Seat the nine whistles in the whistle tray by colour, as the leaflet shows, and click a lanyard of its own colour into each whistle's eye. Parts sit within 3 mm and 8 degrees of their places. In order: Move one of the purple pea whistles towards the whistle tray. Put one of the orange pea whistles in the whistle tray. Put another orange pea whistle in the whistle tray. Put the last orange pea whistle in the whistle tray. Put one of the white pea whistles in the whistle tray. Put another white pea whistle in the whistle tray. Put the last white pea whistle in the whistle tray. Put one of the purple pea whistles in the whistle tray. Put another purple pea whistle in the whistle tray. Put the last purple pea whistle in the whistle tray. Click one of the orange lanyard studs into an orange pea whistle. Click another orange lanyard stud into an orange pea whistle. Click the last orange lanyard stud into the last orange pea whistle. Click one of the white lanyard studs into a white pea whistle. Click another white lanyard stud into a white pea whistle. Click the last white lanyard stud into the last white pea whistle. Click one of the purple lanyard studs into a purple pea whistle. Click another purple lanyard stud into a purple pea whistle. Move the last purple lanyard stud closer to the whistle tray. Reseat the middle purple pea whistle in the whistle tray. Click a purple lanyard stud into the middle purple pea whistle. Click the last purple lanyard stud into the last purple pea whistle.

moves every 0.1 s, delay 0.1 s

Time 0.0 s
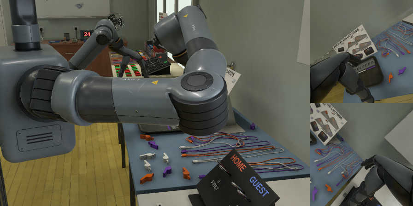C517 R532562477500600499592501540096t517487622i529606624m506607625r482607621e519536381 L477569579500600500409500459096t517513622i529394623m506393625r482393621e390583566

hold
R500497500 L500497500
R500490500e500491500 L500490500e500491500
R500482500e500482500 L500482500e500482500
R500477500e500477500 L499477500e500477501
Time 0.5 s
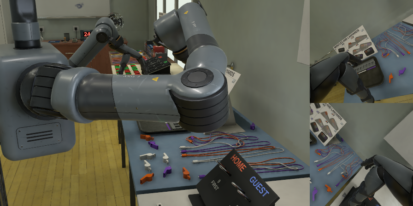C517 R532559477500600499592501540096t517487622i529606624m506607625r482607621e519535381 L477566579500600500409500459096t517513622i529394623m506393625r482393621e390582566

R499477499e500479500 L499477499e502479502
R500479500e500481500 L500479500e502480501
R500486500e500483499 L500486500e498483498
R500494500 Le497491497
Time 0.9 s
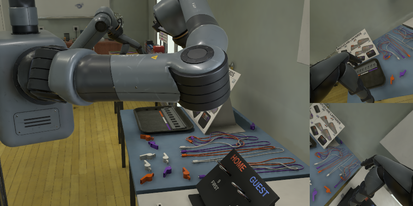C517 R532550477500600499592501540096t517487622i529606623m506607625r482607621e519525381 L477556579500600500409500459096t517513622i529394623m506393625r482393621e391572566

hold
hold
L501499500
hold
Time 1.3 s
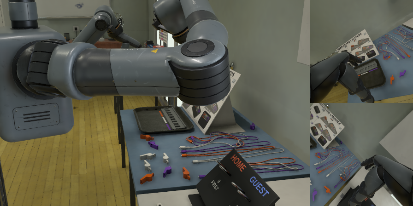C517 R532549477500600499592501540096t517487622i529606623m506607625r482607621e519523381 L477556579500600500409500459096t517513622i529394623m506393625r482393621e390570566

hold
B500500496
B500500491
B500500484
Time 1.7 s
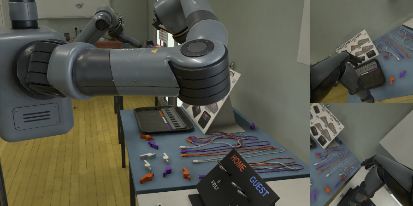C517 R532549476500600499592501540096t517487622i529606623m506607625r482607621e519523380 L478556578500600500409500459096t517513622i529394623m506393625r482393621e390570566

B500500478
B500500472
R500500499 B500500467
R500500499 L501500499 B500500462
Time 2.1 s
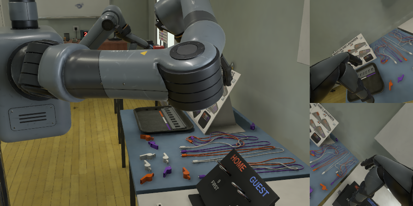C517 R534549467500600499594501533096t517487622i529606623m506607625r482607621e515523374 L487556573500600500406500466096t517513622i529394623m506393625r482393621e397570567

R500500499 B500500457
B500500453
R500500499 B500500448
B500500443
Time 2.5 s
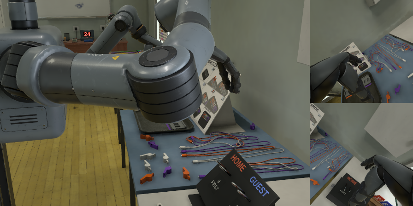C517 R535549453499600499598501522096t517487622i529606623m506607625r482607621e504523361 L501556563500600500403500477096t517513622i529394623m506393625r482393621e413570567

B500500439
B500500435
R500500499 L500499499 B500500431
B500500427
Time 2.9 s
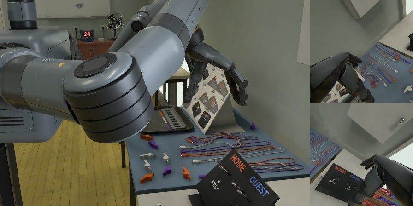C517 R533549426499600499600501501096t517487622i529606623m506607625r482607621e486523345 L523556542500600500400500498096t517513622i529394623m506393625r482393621e434570564

B500500425
B500500422
L500500500 B500500419
B500500417
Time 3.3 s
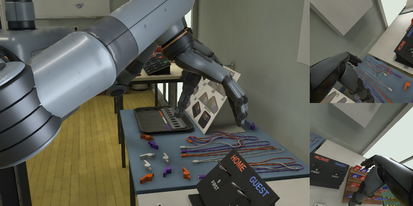C517 R525549398499600500598501478096t517487622i529606623m506607625r482607621e461523330 L541556513500600500402500521096t517513622i529394623m506393625r482393621e460570556

B500500416
B500500415
R499499500 B500500415
B500500414
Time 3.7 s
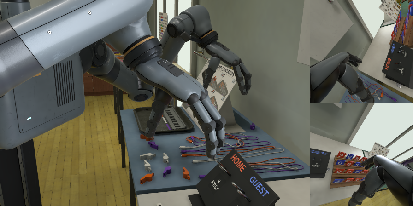C517 R508549370499600500589501454096t517487622i529606623m506607625r482607621e429523321 L553556477500600500411500545096t517513622i529394623m506393625r482393621e485570539

B500500414
B500500414
B500500416
B500500416
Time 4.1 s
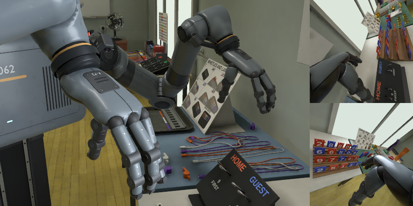C517 R485549347499600500574501433096t517487622i529606623m506607625r482607621e396523320 L556556439500600500425500566096t517513622i529394623m506393625r482393621e506570517

B500500418
B500500420
B500500422
B500500426
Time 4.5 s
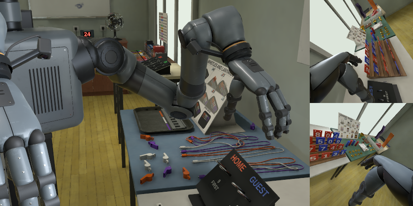C517 R458549332499600500556501417096t517487622i529606623m506607625r482607621e364523327 L549556403500600500444500583096t517513622i529394623m506393625r482393621e520570491

B500500429
B500500433
B500500436
B500500440
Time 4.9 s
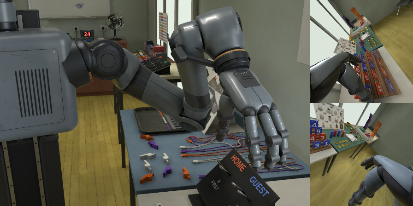C517 R432549324499600501537501407096t517487622i529606623m506607625r482607621e339523340 L536556375500600500462500593096t517513622i529394623m506393625r482393621e527570465

B500500444
L500500501 B500500450
R501500500 B500500455
L501500501 B500500460
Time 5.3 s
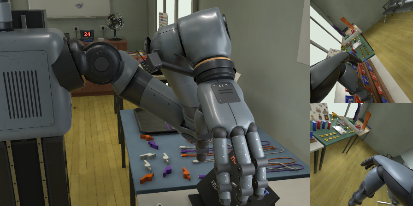C517 R411549322499600501521501402096t517487622i529606623m506607625r482607621e321523353 L522556355500600500478500598096t517513622i529394623m506393625r482393621e528570445

B500500464
B500500470
B500500475
B500500481
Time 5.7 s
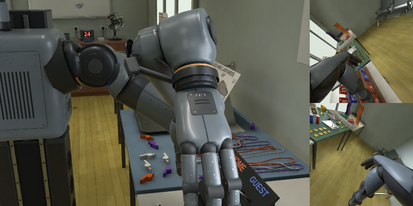C517 R398549323499600501511501401096t517487622i529606623m506607625r482607621e311523364 L512556344500600500488500599096t517513622i529394623m506393625r482393621e527570432

R501500501 L501500501 B500500487
B500500493
B498500498
R501500500 B491500500
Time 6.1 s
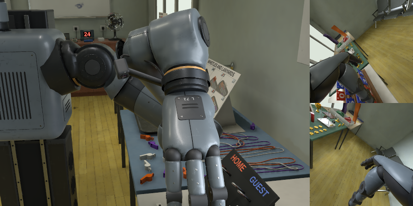C517 R394549323499600501507501400096t517487622i529606623m506607625r482607621e308523368 L508556341500600500492500600096t517513622i529394623m506393625r482393621e526570427

L500499501 B479500500
B466500500
B455500501
B447500501
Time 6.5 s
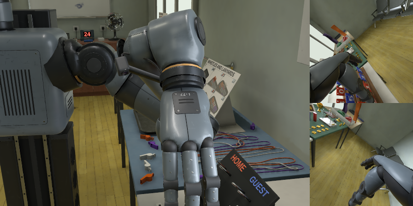C517 R393550333499600501507501400096t517487622i529606623m506607625r482607621e307523376 L508556351500600500492500600096t517513622i529394623m506393625r482393621e525570435

B441500500
B437500500
B437500500
B439500500
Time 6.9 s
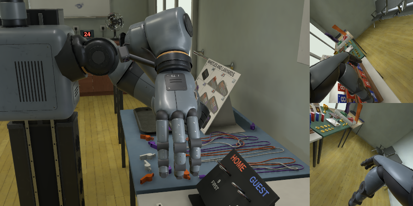C517 R392549360499600501507501400096t517487622i529606623m506607625r482607621e306523401 L506556378500600500492500600096t517513622i529394623m506393625r482393621e523570460

B444500500
R500500499 B452500500
B461500500
B472500500
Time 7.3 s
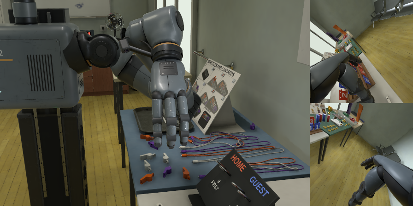C517 R390549384499600500507500400096t517487622i529606623m506607625r482607621e304523426 L504555402500600499492501600096t517513622i529394623m506393625r482393621e521570485

B484500500
B495500502
B500500509
B501500520
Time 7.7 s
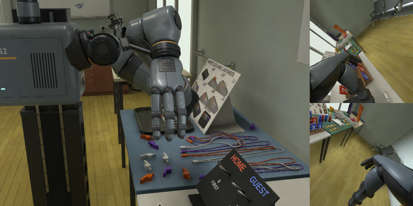C517 R390549390499600500507500400096t517487622i529606623m506607625r482607621e303523434 L504555408500600500491500600096t517513622i529394623m506393625r482393621e521570493

L501500500 B501500533
R502499502 L502499503 B500500543
R502499502 L502500503 B500500553
B500500560
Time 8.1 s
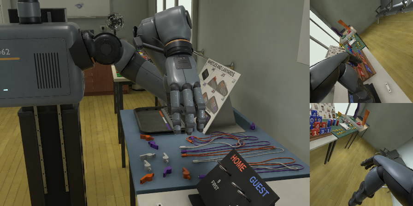C517 R403549388499600501518501402096t517487622i529606623m506607625r482607621e311523425 L515556418500600500481500598096t517513622i529394623m506393625r482393621e522570503

R501500500 L500500500 B500500567
B500500571
B500500575
B500500578
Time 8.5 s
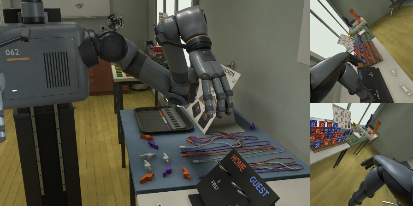C517 R429549391499600501538501407096t517487622i529606623m506607625r482607621e330523408 L532556443500600500461500592096t517513622i529394623m506393625r482393621e522570527

L500500501 B500500580
B500500579
R500500500 B500500576
B500500571
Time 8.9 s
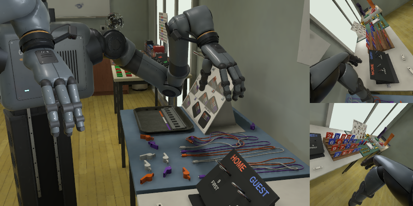C517 R458549400499600500558501419096t517487622i529606623m506607625r482607621e358523394 L546556476500600500441500580096t517513622i529394623m506393625r482393621e516570554

B500500564
B500500557
B500500549
R499500499 B500500540
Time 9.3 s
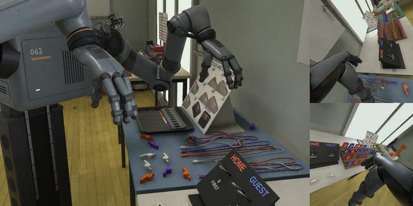C517 R479549413499600500573501431096t517487622i529606623m506607625r482607621e383523387 L550556503500600500427500568096t517513622i529394623m506393625r482393621e505570576

L500499499 B500500529
R499500499 B500500517
R498500498 L499500498 B500500506
hold
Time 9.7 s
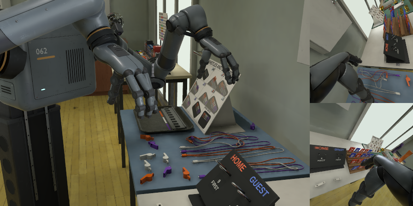C517 R486549419499600500578501437096t517487622i529606623m506607625r482607621e395523386 L551556515500600499421500562096t517513622i529394623m506393625r482393621e499570585

hold
hold
hold
hold
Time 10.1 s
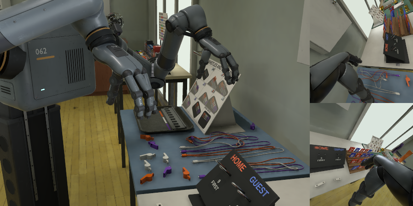C517 R486549418499600500578501437096t517487622i529606623m506607625r482607621e394523386 L551556514500600500421500562096t517513622i529394623m506393625r482393621e499570585

Lm500501500
Lm500515500r501508501
Lm500547486r503537497
Li500501500m500556466r505563472
Lm500545454r504557453
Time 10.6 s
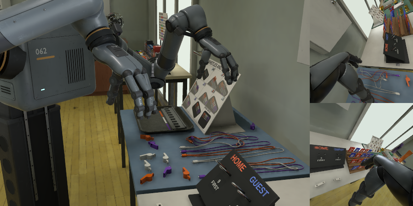C517 R486549418499600500578501437096t517487622i529606623m506607625r482607621e394523386 L551556514500600500422500562094t517513622i529394623m506411624r483404622e499570585

Lm500520463r502530450
Lr500507470
Lr500499489
Lr500500496
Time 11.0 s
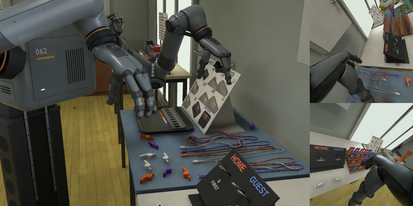C517 R486549418499600500578501437096t517487622i529606623m506607625r482607621e394523386 L551556514500600500422500562071t517513622i529395624m506455579r487460574e499570585

L503502502t500495502i499510502e499497505
L508505505501498499500t500489502i498516502r500500499e496492513
L516512511502496497500i499515501e492492516
L526520518503493496500t500490501i499511500e488497514
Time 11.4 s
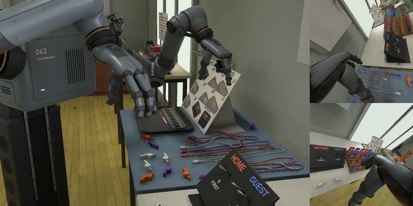C517 R486549418499600500578501437096t517487622i529606623m506607625r482607621e394523386 L552557514500600500421500562067t517511623i528400625m506456575r487460567e499569588

L533528525505490494500t500489500i499510500
L537532529507487492500t500490500i499511500
L538534532509485491500t500490500i499511500e489506505
L537534532511484491500t500490500i499510500e493506502
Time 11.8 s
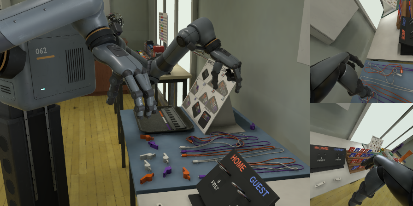C517 R486549418499600500578501437096t517487622i529606623m506607625r482607621e394523386 L566568526508599509413503549042t517495624i527418625m506456575r487460567e493568593

L538535532512482491500t500491500i500506500
L538534531512481491500t500492500
L538534531513481492500t500493500
L539535532514481493500t500498499i499507498m500500499r500500499
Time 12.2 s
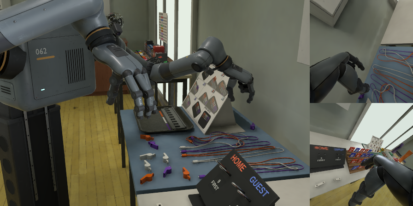C517 R486549418499600500578501437096t517487622i529606623m506607625r482607621e394523386 L583583540515595529404507526027t517485624i526427625m506456575r487460567e492569593

L539535533514480494500i500501500r500501500
L538534534514481494500t500498499i500502499r500501500
L534534537514482495500t500498500i501496501r500500501
L530533542513482497500i500498500r500499500
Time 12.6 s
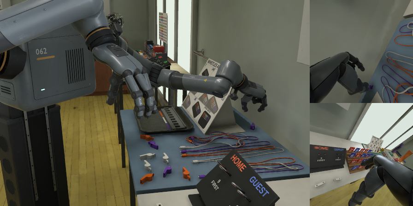C517 R486549418499600500578501437096t517487622i529606623m506607625r482607621e394523386 L599598556510585552401513499022t517482623i526430625m506456575r487460567e499570586

L523531546512484498500e515499480
L517528551511485498500e512497485
L511524550508489498500
L506520546505494499500
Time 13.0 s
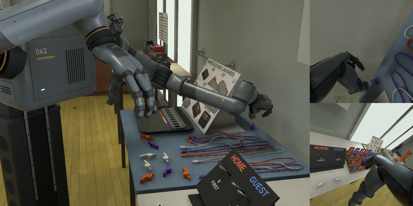C517 R486549418499600500578501437096t517487622i529606623m506607625r482607621e394523386 L609611576497574568404517477021t517480623i526428625m506456575r487459567e506569577

L502514537
L501509524500499499500
L500505512
hold
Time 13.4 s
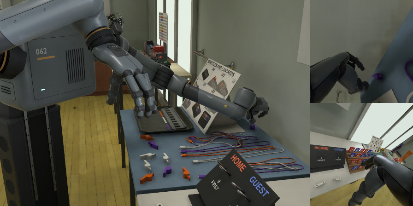C517 R486549418499600500578501437096t517487622i529606623m506607625r482607621e394523386 L611618593493571570406519472021t517480623i526428625m506456575r487459567e506569577

hold
hold
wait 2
L500503500
L500507500
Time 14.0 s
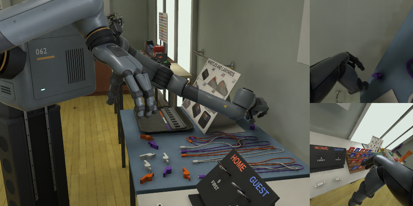C517 R486549418499600500578501437096t517487622i529606623m506607625r482607621e394523386 L611618593494571570406519472021t517480623i526428625m506456575r487459567e506569578

L500513499
L499518499
L499519500
L500517500
